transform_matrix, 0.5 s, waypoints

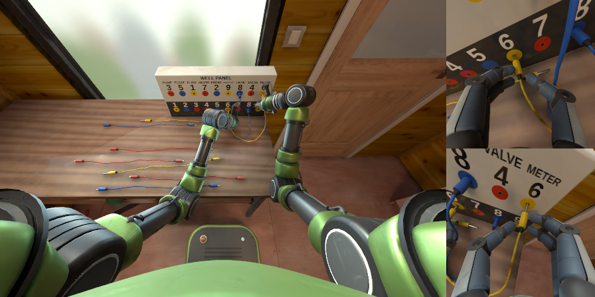R 698 -195 170, 84 1 -55, 25 -89 38, 20, tips 0 -17 145, 12 23 147, -12 17 147. L 698 -29 65, 84 1 -55, -24 -89 -38, 18, tips 0 18 145, 12 -17 146, -12 -17 147. Base. Head 0 56. Camera 105 -1 638, 55 0 -83, 0 -100 0
right matrix: 0.484 0.255 0.837 0.698 0.454 -0.891 0.009 -0.195 0.749 0.375 -0.547 0.170; gripper: 0.020; thumb: 0.000 -0.017 0.145; index: 0.012 0.023 0.147; middle: -0.012 0.017 0.147
left matrix: 0.489 -0.242 0.838 0.698 -0.453 -0.891 0.007 -0.029 0.745 -0.384 -0.545 0.065; gripper: 0.018; thumb: 0.000 0.018 0.145; index: 0.012 -0.017 0.146; middle: -0.012 -0.017 0.147
base: 0.000 0.000 0.000
head: 0.001 0.981

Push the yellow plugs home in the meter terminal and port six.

right matrix: 0.484 0.255 0.837 0.696 0.454 -0.891 0.009 -0.195 0.749 0.375 -0.547 0.167; gripper: 0.011; thumb: 0.000 -0.014 0.146; index: 0.012 0.012 0.147; middle: -0.012 0.011 0.147
left matrix: 0.488 -0.242 0.838 0.698 -0.454 -0.891 0.007 -0.029 0.745 -0.384 -0.545 0.065; gripper: 0.012; thumb: 0.000 0.014 0.145; index: 0.012 -0.013 0.146; middle: -0.012 -0.012 0.147
